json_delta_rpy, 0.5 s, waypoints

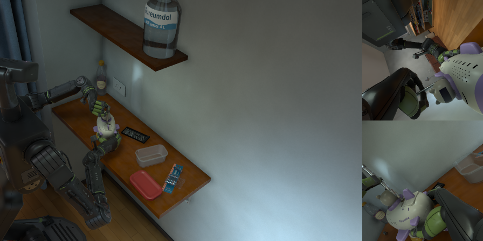R 462 20 81, 44 88 -20, 89 -45 -1, 73, tips 16 3 125, 21 92 126, 4 90 125, -12 85 121, -28 104 102. L 472 20 219, 52 -83 -23, 85 53 2, 0, tips 19 -36 107, 19 -54 107, 6 -45 61, -10 -44 55, -23 -43 50. Base. Camera -292 -1062 1271, 61 49 -62, 71 -70 14

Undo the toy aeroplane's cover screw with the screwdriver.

{"right": {"position": {"x": 0.8, "y": -0.8, "z": 0.2}, "rotation": {"roll": 0.0, "pitch": -0.1, "yaw": 0.0}, "grip": 0.61, "thumb": {"thumb_x": 4.3, "thumb_y": 54.0, "thumb_z": -13.0}, "index": {"index_x": -1.6, "index_y": -36.6, "index_z": -4.4}, "middle": {"middle_x": 1.6, "middle_y": -20.1, "middle_z": -3.2}, "ring": {"ring_x": 0.0, "ring_y": -0.2, "ring_z": 0.0}, "little": {"little_x": -0.1, "little_y": 0.6, "little_z": -0.6}}, "left": {"position": {"x": -1.3, "y": -1.1, "z": -1.9}, "rotation": {"roll": 0.0, "pitch": 0.1, "yaw": -4.7}, "thumb": {"thumb_x": 2.0, "thumb_y": -13.0, "thumb_z": -6.0}, "index": {"index_x": 4.0, "index_y": 15.2, "index_z": -12.4}, "middle": {"middle_x": 0.0, "middle_y": 0.0, "middle_z": 0.5}, "ring": {"ring_x": 0.0, "ring_y": 1.0, "ring_z": 0.0}, "little": {"little_x": 0.8, "little_y": 0.5, "little_z": -0.4}}, "base": {"forward": 0.0, "left": 0.3, "turn_left": 0.0}}
